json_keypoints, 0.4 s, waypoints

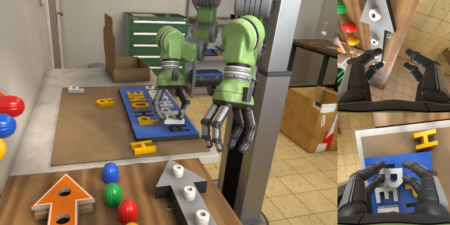R 344 240 895, 4 39 -92, 100 -8 1, 38, tips 18 -27 147, 18 27 147, -18 28 147, -18 -29 147. L 305 561 962, 18 31 -93, -95 -20 -25, 50, tips 18 33 147, 18 -33 147, -18 -33 147, -18 33 146. Base. Camera 610 1105 1292, -26 -88 -39, -96 26 6
{"right": {"points": [339.2, 193.2, 1005.5, 315.2, 242.0, 894.7, 372.6, 237.3, 895.2], "thumb": [18.4, -26.7, 146.6], "index": [18.4, 27.0, 146.7], "middle": [-18.4, 27.9, 146.5], "ring": [-18.4, -28.5, 146.7]}, "left": {"points": [283.6, 523.3, 1073.6, 272.0, 553.6, 952.8, 338.3, 568.0, 970.4], "thumb": [18.4, 32.9, 146.8], "index": [18.4, -33.2, 146.6], "middle": [-18.4, -32.7, 146.6], "ring": [-18.4, 32.9, 146.4]}, "base": [0.0, 0.0, 0.000]}

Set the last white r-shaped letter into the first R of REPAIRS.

{"right": {"points": [324.7, 202.1, 993.5, 296.6, 249.0, 882.8, 354.7, 248.5, 883.1], "thumb": [18.4, -26.4, 146.3], "index": [18.4, 27.3, 146.8], "middle": [-18.4, 19.9, 144.5], "ring": [-18.4, -19.5, 144.7]}, "left": {"points": [283.8, 523.0, 1073.7, 271.9, 553.3, 952.9, 338.8, 567.7, 970.6], "thumb": [18.4, 33.0, 146.8], "index": [18.4, -33.7, 146.5], "middle": [-18.4, -33.0, 146.7], "ring": [-18.4, 32.7, 146.9]}, "base": [-0.3, -0.3, 0.000]}
